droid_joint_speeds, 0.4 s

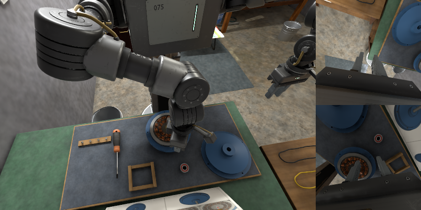R joints 108 8 -117 98 -64 15 -61, 510 -79 136, -1 0 -100, 87 -49 -1, 48. L joints 121 47 -120 128 -72 13 -12, 426 314 194, 0 -1 -100, 1 -100 1, 28. Torso joints 774. Base. Camera 713 -180 672, -58 9 -81, 21 98 -4

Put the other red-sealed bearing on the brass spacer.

[-0.25, -0.22, -0.20, -0.75, 0.11, 0.12, -0.44, 0.57, 0.00, 0.00, 0.00, 0.00, 0.00, 0.00, 0.00, 0.74, 0.000, 0.000, 0.000, 0.000]
